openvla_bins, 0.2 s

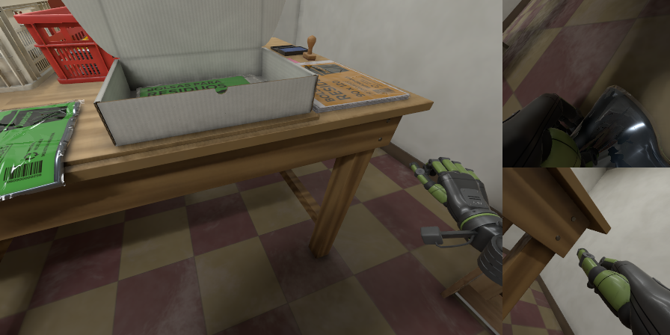R 425 50 531, 13 5 99, 11 -99 4, 0, tips 64 96 80, 23 80 105, 4 84 111, -13 78 106, -31 68 91. L -389 710 674, -1 79 61, -13 60 -79, 12, tips 15 -32 123, 21 -55 124, 4 -63 124, -13 -59 122, -27 -61 110. Base. Head 10 40. Camera 991, 0 -77 -64

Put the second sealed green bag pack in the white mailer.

128 128 128 128 128 128 0 128 128 128 128 128 128 128 128 128 128 128 128 128 128 128 128 129 127 128 128 128 0 128 127 128 128 129 128 128 130 128 128 129 128 128 130 128 128 128 128 128 128
